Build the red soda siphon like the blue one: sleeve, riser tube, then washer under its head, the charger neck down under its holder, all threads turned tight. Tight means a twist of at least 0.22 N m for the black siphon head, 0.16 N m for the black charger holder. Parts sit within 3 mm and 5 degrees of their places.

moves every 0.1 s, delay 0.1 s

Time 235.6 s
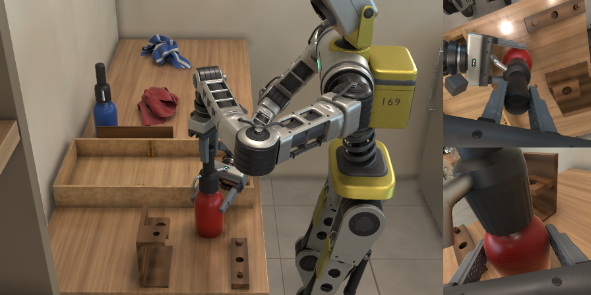C532 R494747573451536420415500552079e548723684 L496711576500600500445500417030e520663508

hold
L500500500500502500528
hold
hold
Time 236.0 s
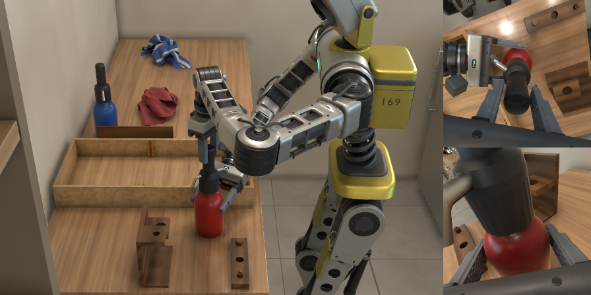C532 R494747573453536420414500551079e547723684 L496711576500600500444500417058e520663508

R500500500500500500500
L500499500
L500496500
R500500500500501500531 L500492500
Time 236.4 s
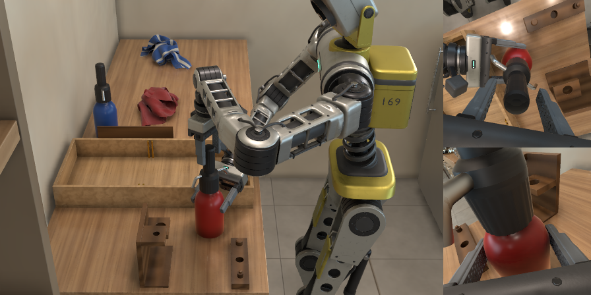C532 R494747573453536420414500551079e547723684 L496710576500600500443500417058e520663508

L500485500
L501479500e500489500
R502499503 L504475498e502487498
R504496507 L507474496500500500532e504488496
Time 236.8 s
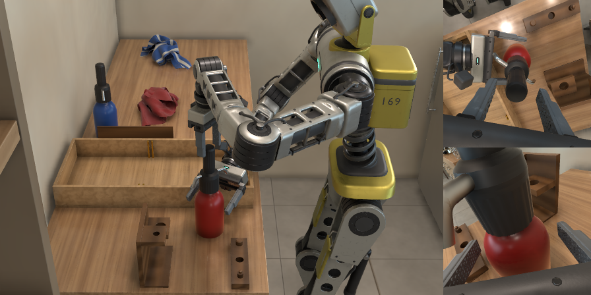C532 R494747573452536420414500551110e547723684 L496702575500600500443500418058e520659508

R507493513 L515476491e509488491
R510489517 L522479487e513491487
R513486521 L525484485
R514483523 L525490485
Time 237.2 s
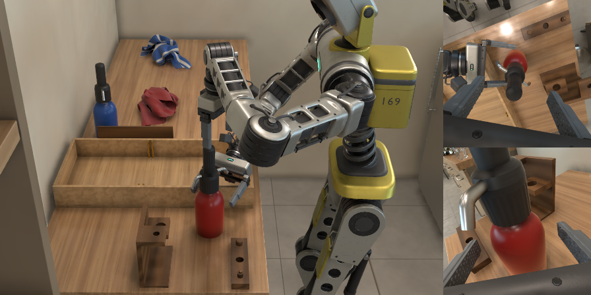C532 R499742580452536420414500551110e550722692 L505693570500600500443500418090e525655503

R513479523 L520494489
R512475521 L513496493
R509474517 L506498496
R507476513
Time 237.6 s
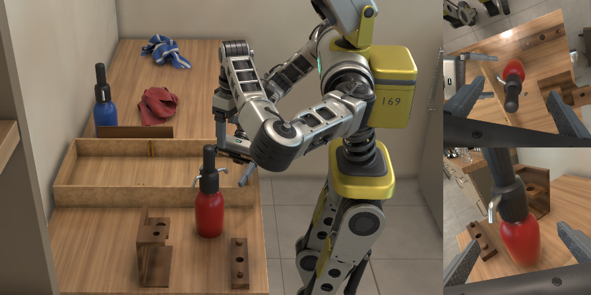C532 R504732590452536420414500552110e551717702 L511691567500600500443500418090e529655499

R505481508
R503487505
R501493502
hold
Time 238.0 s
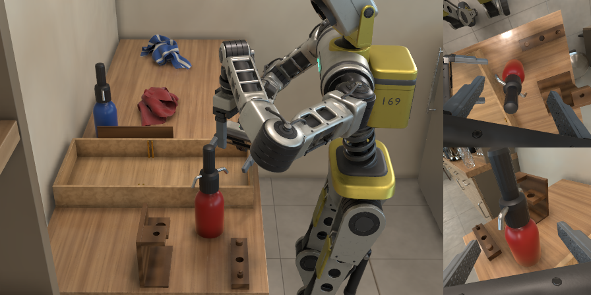C532 R505726592452536420414500551110e550714705 L511691567500600500443500418090e529655499

hold
hold
hold
hold
